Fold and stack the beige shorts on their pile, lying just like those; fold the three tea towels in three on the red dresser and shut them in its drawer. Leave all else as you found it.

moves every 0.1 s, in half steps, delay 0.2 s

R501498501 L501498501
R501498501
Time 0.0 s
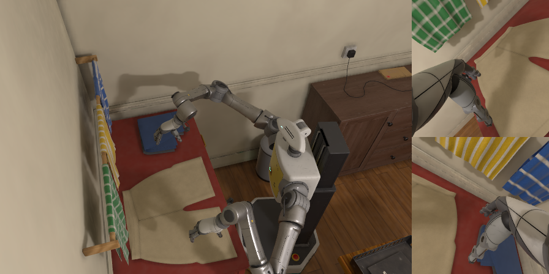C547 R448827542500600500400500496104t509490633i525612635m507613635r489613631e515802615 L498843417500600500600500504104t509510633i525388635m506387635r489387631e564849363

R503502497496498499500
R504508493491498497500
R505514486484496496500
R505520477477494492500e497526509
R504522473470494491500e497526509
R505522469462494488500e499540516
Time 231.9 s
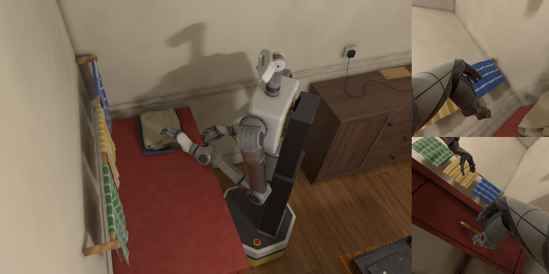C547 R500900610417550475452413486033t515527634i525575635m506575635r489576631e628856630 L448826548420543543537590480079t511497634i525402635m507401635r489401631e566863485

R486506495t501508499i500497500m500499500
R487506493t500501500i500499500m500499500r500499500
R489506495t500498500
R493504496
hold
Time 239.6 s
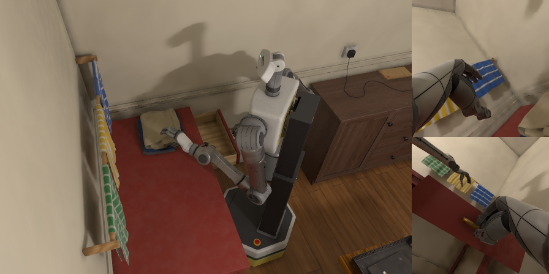C547 R548903624417550475452413486006t517540633i525562634m506563634r489563631e656837636 L448826548421543543537590480080t511497634i525402636m507401635r489401631e566863485

R530498509t501533484
R530498509t501533484
R530498509t501533484
R530498509t501533484
R527498509t501533484
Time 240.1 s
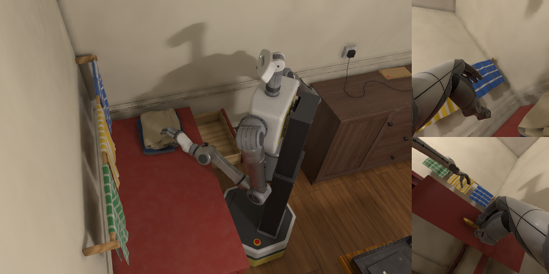C547 R555903626417550475452413486006t517540633i525562634m506563634r489563631e659834637 L448826548421543543537591480080t511497634i525402636m507401635r489401631e566863485

R521498507t501533484
R517498505t501533484
R514498505t501533484
Rt501533484
Rt501533484
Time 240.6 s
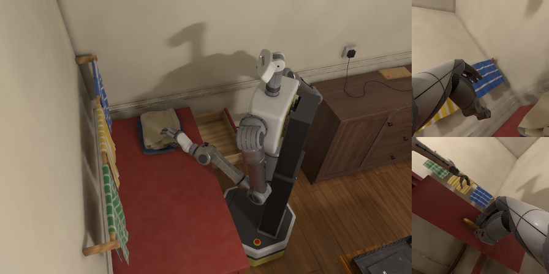C547 R560903628417550475452413486006t517540633i525562634m506563634r489563631e661832637 L448826548420543543537591480080t511497634i525402636m507401635r489401631e566863485

Rt501533484
Rt501533484
Rt501533484
R506498503t501533484
R507498504t501533484
R510498504t501533484
R513498504t501533484
R516498507t501533484m500493497
R519498507t501533484
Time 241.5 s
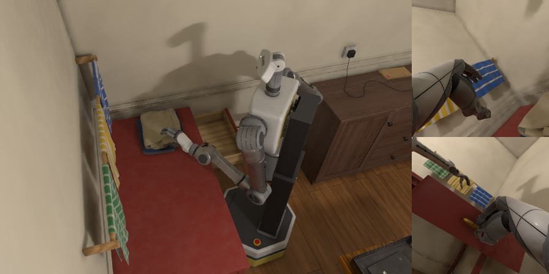C547 R561903628417549475453413486006t517540633i525562634m506563634r489563631e662831637 L448826548420543543537591480080t511497634i525402636m507401635r489401631e566863485

R523498508t501532484
R524498509t501532484
R524498509t501532484
R524498509t501532484
R524498509t501532484
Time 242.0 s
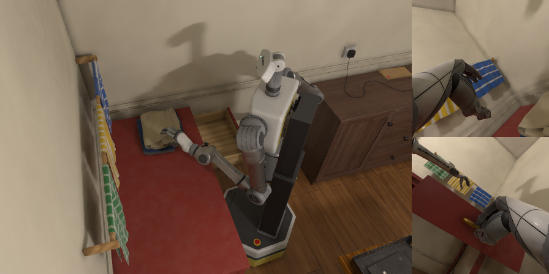C547 R565903629417550475453413486006t517540633i525562634m506563634r489563631e663830637 L448826548420543543537591480080t511497634i525402636m507401635r489401631e566863485

R524498509t501532484
R524498509t501532484
R526498508t500532484
R524498509t500532484
R523498508t500532484
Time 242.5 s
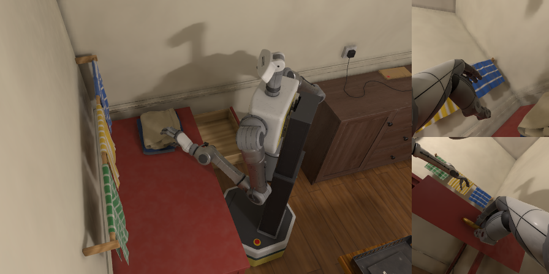C547 R570903631417550475453413486006t517540633i525562634m506563634r489563631e665828638 L448826548420542543537591480080t511497634i525402636m507401635r489401631e566863485

R520498508t500532484
R517498508t500532484
R514498505t500532484
R511498505t500532484
Rt500532484
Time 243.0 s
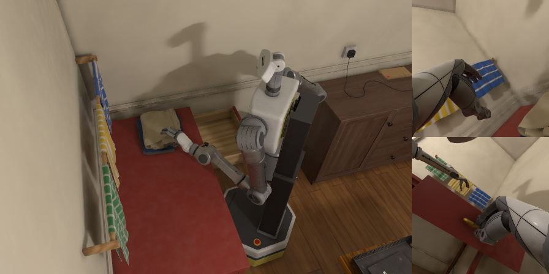C547 R575903632417549475453413486006t517540633i525562634m506563634r489563631e666826638 L448826548420542543537591480080t511497634i525402636m507401635r489401631e566863485

Rt500532484
Rt500532484
Rt500532484
Rt500532484
Rt499517493i498490496m500496498r500497499
Rt500499500i500499500m500499500r500499500
Ri500501500m500501500r500501500
hold
Rt500501500i500501500m500501500r500502500
Rt500500499i500501500m500501500
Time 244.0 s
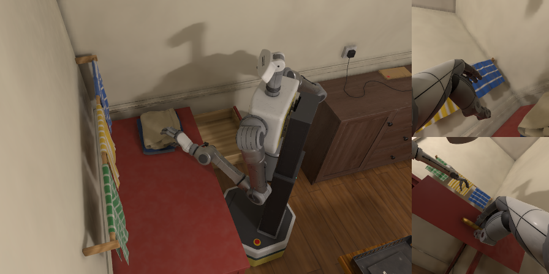C547 R576903632417549475453413486010t516538633i525563635m506563635r489563632e666826638 L448826548420542543537591480080t511497634i525402636m507401635r489401631e566863485

Rt499497500i500504500m500504500r500504500
Rt499493500i500506500m500506500r500506500
Rt499494501i500506500
Ri500503501m500502501
Rt499496501i500503501m500503501r500504500
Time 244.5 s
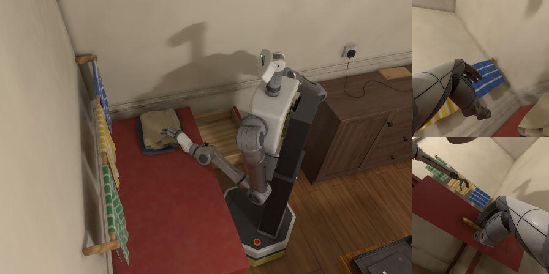C547 R576903633417550475452413486019t516534633i525569635m506569635r489569631e666825638 L448826548420542543537591480080t511497634i525402636m507401635r489401631e566863485

Rt499496500i500503500m500503500
Ri500502500
Rt500498500
R506496500t500499500i500501500m500502500r500502500
R514494503m500501500
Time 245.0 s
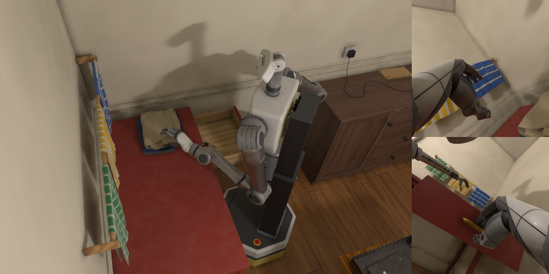C547 R576903633417550475452413486029t515528634i525573635m506573635r489574632e666825638 L448826548420542543537591480080t511497634i525402636m507401635r489401631e566863485

R523488505t500497500i500503500m500503500r500503500
R528480508
R527460507501504496500t499496500i500504500m500503500r500503500
R518434501503508489500t499496500i500504500m500503500r500503500
R503414497503512489500m500503500r500503500
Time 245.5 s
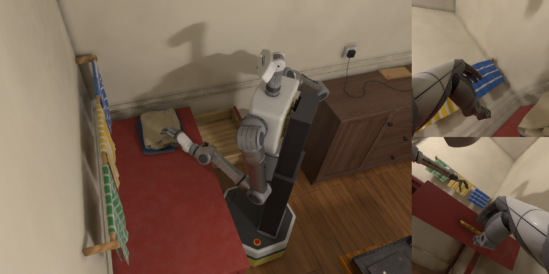C547 R582900635417550476452414486035t514525634i525576635m506576635r489577632e669822639 L448826548420542543537591480080t511497634i525402636m507401635r489401631e566863485

R486408495503516494500t499496500i500504500m500504500r500504500
R466410492501520499500i500502500
R446412493500520500500t499496500i500504500m500504500r500504500
R432416493500520500500t500498500i500502500e523480458
R426422493501520501500t499496500i500504500m500504500r500504500
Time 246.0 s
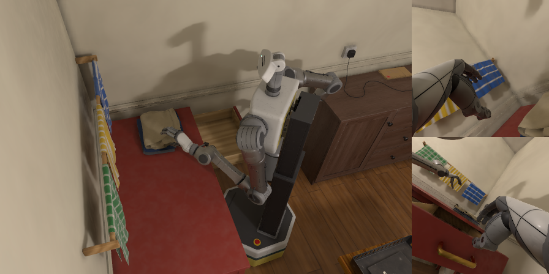C547 R578878634419557488444418492045t514520634i525581635m506581635r489582632e682803635 L448826548420542543537591480080t511497634i525402636m507401635r489401631e566863485

R426428496502520504500t500498500i500502500m500502500r500502500
R426432499502520507500t499496500i500504500m500504500r500504500
R422436500502518507500t500498500i500502500m500502500r500502500
R418440502500518508500t499496500i500504500m500504500r500504500
R414442506500518508500t500498500i500502500m500502500r500502500
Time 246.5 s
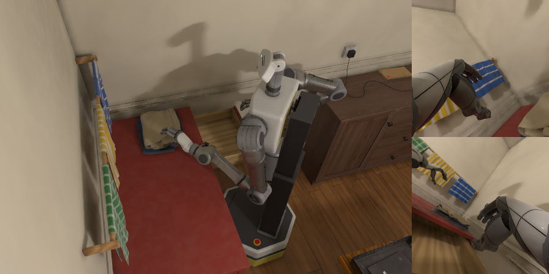C547 R559858634417555502445417501055t513516634i525586635m506586635r489587632e685804621 L448826548420542543537591480080t511497634i525402636m507401635r489401631e566863485

R412444507502518510500t499496500i500504500m500504500r500504500
R410448508502518510500t500498500i500502500m500502500r500502500
R408450506502516507500t499496500i500504500m500504500r500504500
R408452506502516507500t500498500i500502500m500502500r500502500
R408454506502516510500t499496500i500504500m500504500r500504500
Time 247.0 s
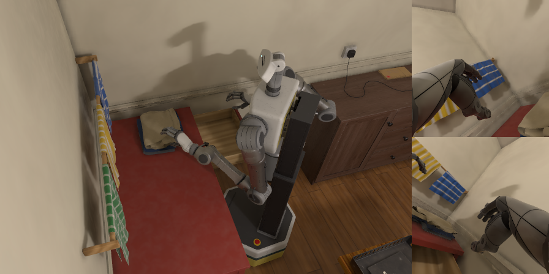C547 R536844636414549516451413509063t512511634i525590635m507591635r489591632e674828602 L448826548420543543537591480080t511497634i525402636m507401635r489401631e566863485

R408458506502516510500t500498500i500502500m500502500r500502500e372588446
R407460508503514508500t499496500i500504500m500504500r500504500e366576460
R407462505503514508500i500502500m500502500r500502500e366562463
R414466506503512508500t499497500i500503500m500503500r500503500e373546464
R427472504503510508500t500498500i500502500m500502500r500502500e392532471
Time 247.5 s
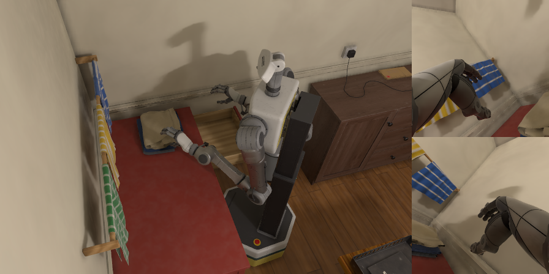C547 R511832639414543528459410513072t511507634i525595636m507595635r489596632e642853586 L448826548420543543537590480080t511497634i525402635m507401635r489401631e566863485

R441478504502508507500t500498500i500502500m500502500r500502500e413522481
R456484502502508504500t500498500i500502500m500502500r500502500e437512487
R472488501m500501500e459506491
R486494500500502503500e477504495
hold
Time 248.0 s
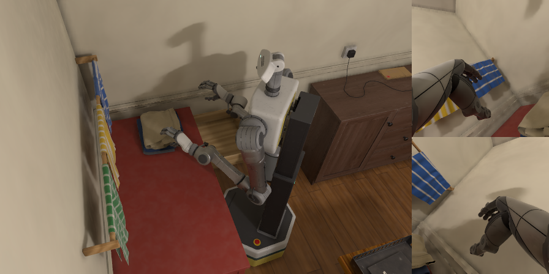C547 R494826641415538537465408515078t511504634i525598636m507598635r489599632e616861579 L448826548421543543538590480080t511497634i525402636m507401635r489401631e566863485

hold
hold
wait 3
Re505502513
hold
hold
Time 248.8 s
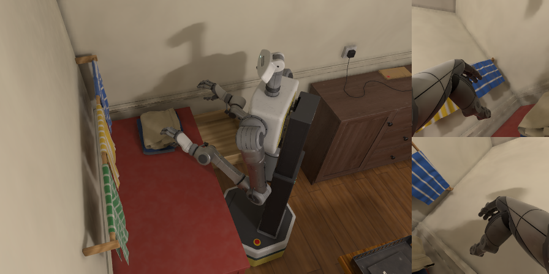C547 R493826641415537537466407515079t511503634i525599636m507599635r489599632e613861578 L448826548421543543537590480080t511497634i525402636m507401635r489401631e566863485

R500498500
hold
hold
hold
B500500504
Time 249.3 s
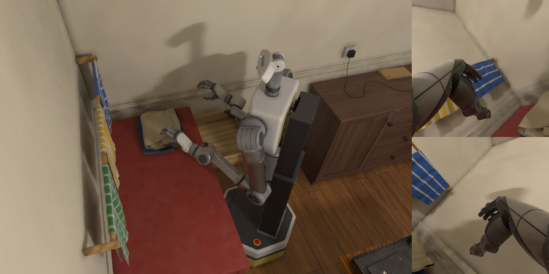C547 R493826641415537537466407515079t511503634i525599636m507599635r489599632e614862580 L448826548421543543537590480080t511497634i525402636m507401635r489401631e566863485

B501499513
B502498525
B503497537
B503496547
B504495556
B505495565
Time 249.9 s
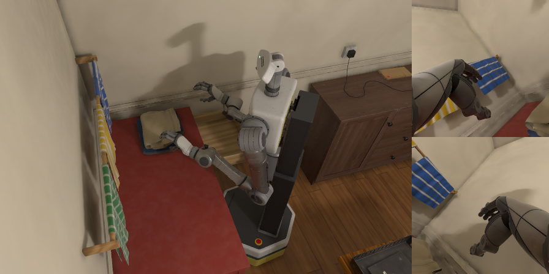C547 R486826635413537531465407513079t511503634i525599636m507599635r489599632e611862583 L447826540418543538539590483080t511497634i525402636m507401635r489401631e570863484

B506495571
B506494575
B506494578
B506494579
B506494577
